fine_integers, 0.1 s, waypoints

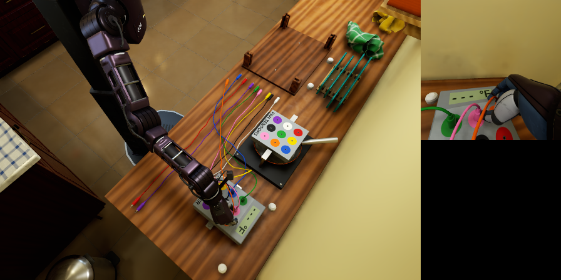R 523 -601 97, 39 14 -91, 35 -94 0, 12, tips 12 21 105, 13 57 105, 5 36 66, -8 33 56, -18 33 50. Base. Camera 476 -764 942, -7 46 -89, 99 12 -2
52294,-60096,9724,-29514,-5269,-6496,1248,1239,2141,10476,1311,5661,10531,522,3638,6650,-835,3341,5556,-1814,3324,4996,0,0,0

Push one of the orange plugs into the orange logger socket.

52123,-60223,7251,-29379,-5265,-6565,1255,1274,2199,10493,1337,5685,10525,525,3707,6226,-838,3334,5549,-1758,3330,4927,17,13,6
